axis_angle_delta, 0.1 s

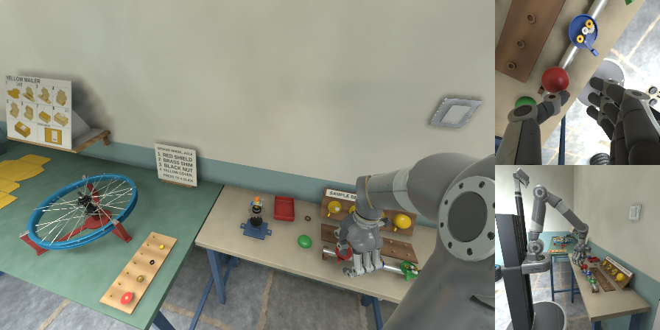R 404 -78 97, -11 -6 -99, -89 -44 12, 35, tips 0 -29 175, 30 30 178, 0 30 178, -30 30 178. Base. Camera 23 176 734, 77 17 -62, 22 -98 0

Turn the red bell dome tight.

position: 1.8 0.6 -0.1; rotation: 0.47 0.76 0.44 0.3; gripper: 4.1; thumb: 0.0 -0.5 0.1; index: 0.0 0.0 0.0; middle: 0.0 0.0 0.0; ring: 0.0 -0.1 0.0
base: 0.0 0.0 0.0
